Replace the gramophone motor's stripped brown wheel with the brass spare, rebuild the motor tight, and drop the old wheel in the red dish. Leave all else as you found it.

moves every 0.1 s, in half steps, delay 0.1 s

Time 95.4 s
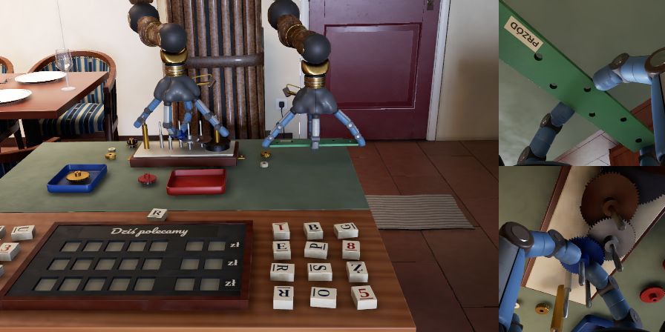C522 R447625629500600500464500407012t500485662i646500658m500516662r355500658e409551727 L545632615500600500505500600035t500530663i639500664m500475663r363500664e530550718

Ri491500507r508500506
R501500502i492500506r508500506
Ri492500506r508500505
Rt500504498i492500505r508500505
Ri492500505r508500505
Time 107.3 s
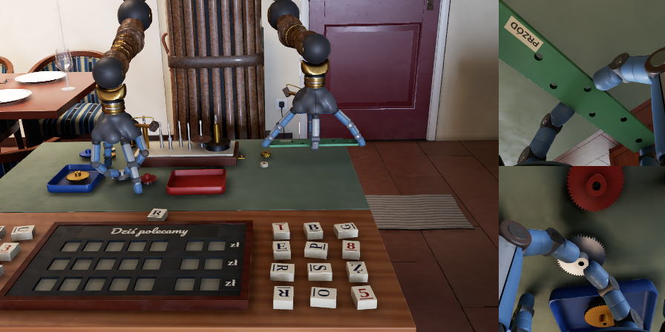C522 R411640589500600500416500446015t500482662i616500677m500517662r384500677e410545691 L545632615500600500505500600035t500530663i639500664m500475663r363500664e530550718

R501482502i517500491r483500491
R504464505i520500489m500502500r481500489
R518448515500490500500i516500489r484500490
R536436528500478500500i512500491r487500490
R554436544500470500500t500499501i509500492m500501501r489500491
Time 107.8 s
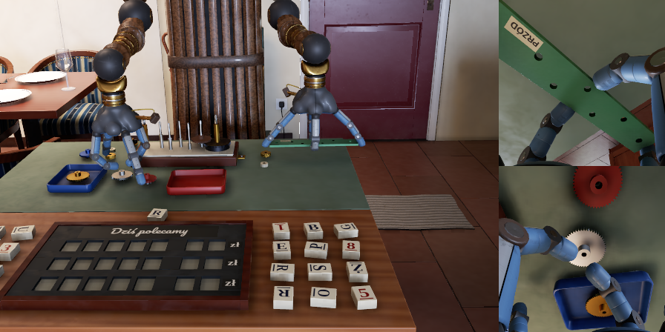C522 R412633590500600500417500444021t500480662i635500667m500520662r366500667e410546694 L545632615500600500505500600035t500530663i639500664m500475663r363500664e530550718

R568442554500466500500i508500493r495500495
R573448558502466499500r493500494
R578450559502468499500r497500497
R578456561502468499500i502500499r497500497
R581462562502466499500r497500497
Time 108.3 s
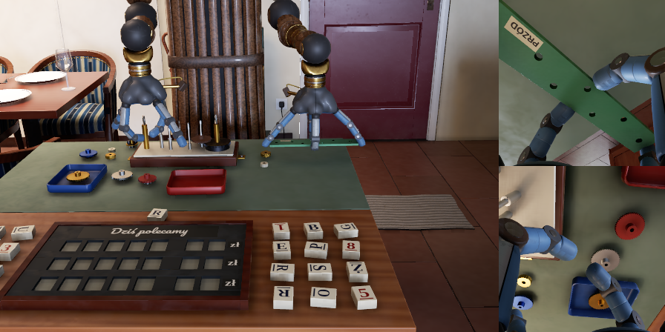C522 R430617604500600499438499422022t500479663i645500658m500521663r358500661e412549707 L545632615500600500505500600035t500530663i639500664m500475663r363500664e530550718

R582468564502466499500r496500497
R582474564502468499500
R578482559502470499500
R570490555502472499500
R562506549502474499500
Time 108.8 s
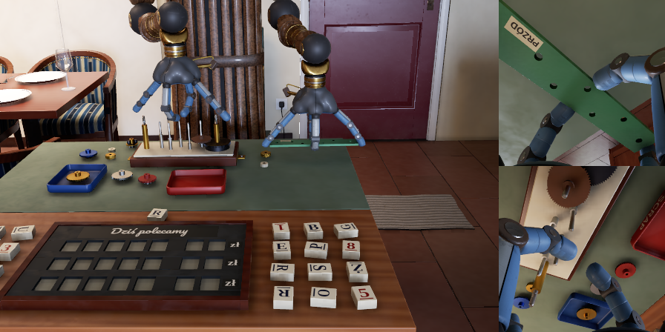C522 R452609620500600499464499407022t500479663i646500657m500521663r354500657e413551716 L545632615500600500505500600035t500530663i639500664m500475663r363500664e530550718

R553524542502476499500
R531542526499484498500
R510554511
R497558503
R496556501
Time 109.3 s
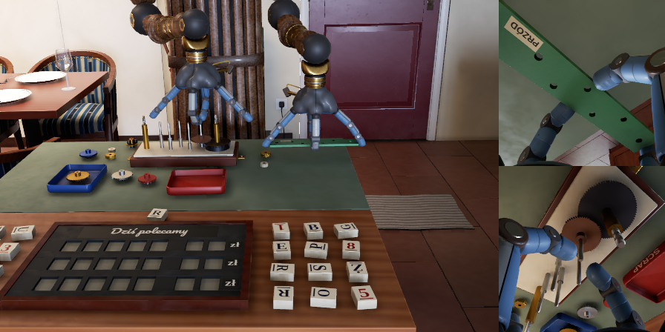C522 R463617629500600500480500402022t500479663i646500657m500521663r354500657e413551720 L545632615500600500505500600035t500530663i639500664m500475663r363500664e530550718

R498548501
R499536503500500500500
R499518503
hold
hold
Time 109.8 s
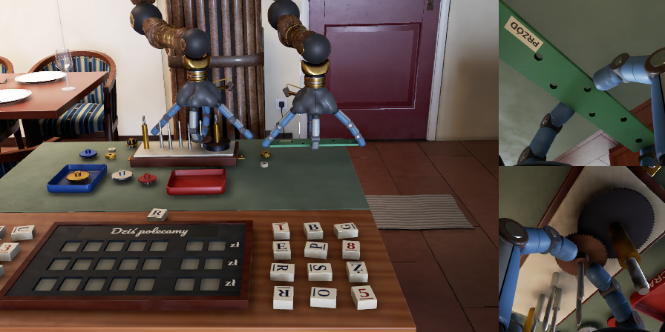C522 R463629628500600500480500402022t500479663i646500657m500521663r354500657e413551720 L545632615500600500505500600035t500530663i639500664m500475663r363500664e530550718

Rt500503500m500497500
Rt500505500m500495500
hold
Rt500505500m500495500
Rt500499500m500496500
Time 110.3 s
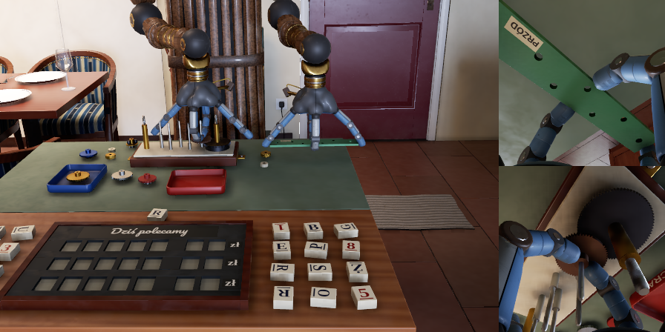C522 R463629628500600500480500402013t500484663i646500657m500516663r354500657e413551720 L545632615500600500505500600035t500530663i639500664m500475663r363500664e530550718

Rt500501499i499500501m500498498r501500501
Rt500503497i496500503m500495496r504500503
Rt500506496i492500507m500494495r507500506
Rt500505497i492500506r508500506
Ri492500506r508500506
Ri492500506r508500506
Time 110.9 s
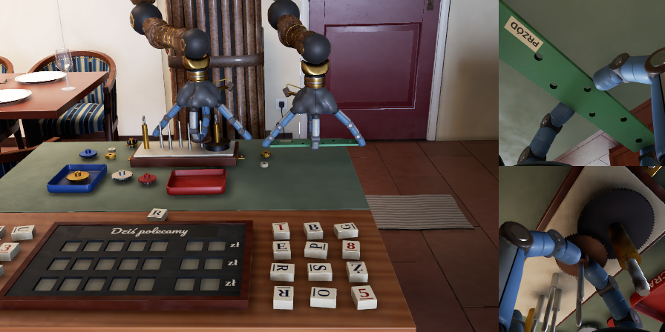C522 R463629629500600500480500402011t500485662i640500663m500515662r360500662e413551720 L545632615500600500505500600035t500530663i639500664m500475663r363500664e530550718

Ri492500505r508500505
Ri492500505r508500505
R498496501i492500505r508500505
R498476501i492500505r508500505
R499454503i491500505r508500505
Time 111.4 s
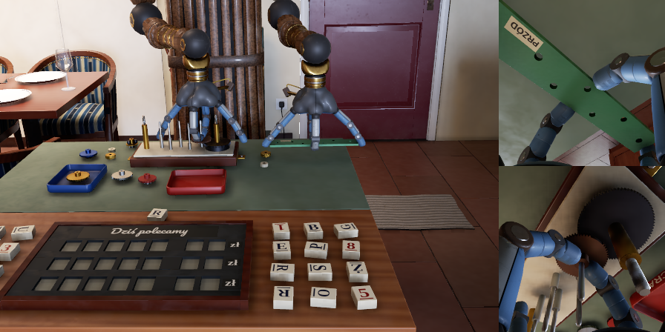C522 R463629629500600500480500402011t500485662i628500671m500515662r372500670e413551720 L545632615500600500505500600035t500530663i639500664m500475663r363500664e530550718

R499442503m499494496r509500504
R500438500
R500436500i496500502r505500502
R499440496500502500500
R500452473500512500500
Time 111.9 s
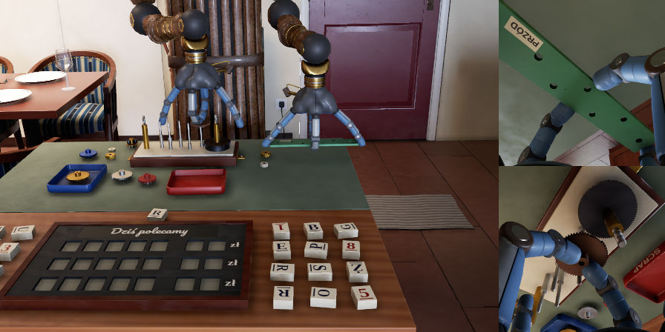C522 R463614628500600500480500402011t500485662i619500676m500515662r383500676e413551720 L545632615500600500505500600035t500530663i639500664m500475663r363500664e530550718

R499468446502522499500
R500488427502526499500
R500506414500528500500
R501522405500530500500
R500534401500534500500
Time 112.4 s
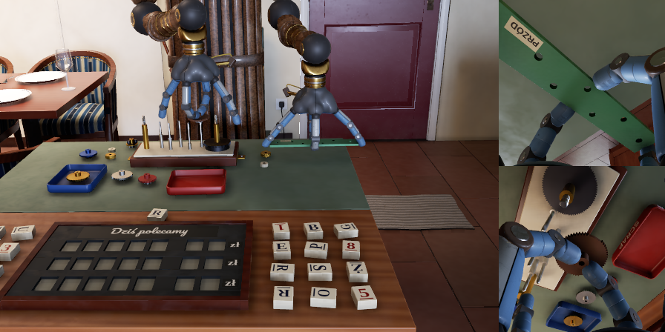C522 R463608613500600500462500408011t500485662i617500677m500515662r384500677e417549706 L545632615500600500505500600035t500530663i639500664m500475663r363500664e530550718

R500544401498534501500e532472416
R501550405497534499500
R503554411497534499500
R498556416496534499500
R499550431496528499500
